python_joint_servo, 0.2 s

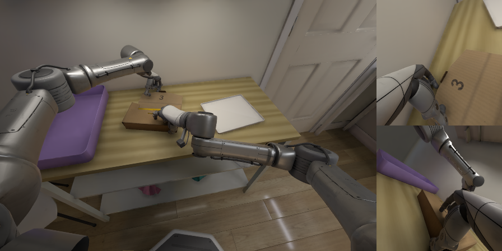R joints 51 25 -72 111 9 -42 52, 557 173 37, 26 41 -88, 47 74 48, 47, tips 12 8 133, 16 94 135, 7 47 81, -11 43 72. L joints 71 47 -72 68 83 -57 8, 797 282 10, -20 10 -97, -87 44 23, 28, tips 15 -20 122, 17 -81 123, 6 -47 80, -11 -44 72. Torso joints 612. Base. Head 7 48. Camera 134 11 528, 66 8 -75, 12 -99 0
right.servo_j([0.892, 0.437, -1.261, 1.932, 0.157, -0.736, 0.910])
right.gripper.move(0.047)
right.move_thumb(0.012, 0.008, 0.133)
right.move_index(0.016, 0.094, 0.135)
right.move_middle(0.007, 0.047, 0.081)
right.move_ring(-0.011, 0.043, 0.072)
left.servo_j([1.243, 0.825, -1.261, 1.180, 1.440, -1.002, 0.147])
left.gripper.move(0.028)
left.move_thumb(0.015, -0.020, 0.122)
left.move_index(0.017, -0.081, 0.123)
left.move_middle(0.006, -0.047, 0.080)
left.move_ring(-0.011, -0.044, 0.072)
torso.move(0.612)
base.move(0.000, 0.000, 0.000)
head.move(0.121, 0.841)

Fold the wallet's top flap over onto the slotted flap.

right.servo_j([0.896, 0.435, -1.264, 1.930, 0.162, -0.740, 0.909])
right.gripper.move(0.046)
right.move_thumb(0.012, 0.007, 0.133)
right.move_index(0.017, 0.093, 0.135)
right.move_middle(0.007, 0.046, 0.080)
left.servo_j([1.232, 0.844, -1.263, 1.222, 1.426, -0.996, 0.174])
left.move_thumb(0.015, -0.019, 0.123)
left.move_index(0.017, -0.080, 0.123)
left.move_middle(0.006, -0.047, 0.081)
head.move(0.119, 0.840)
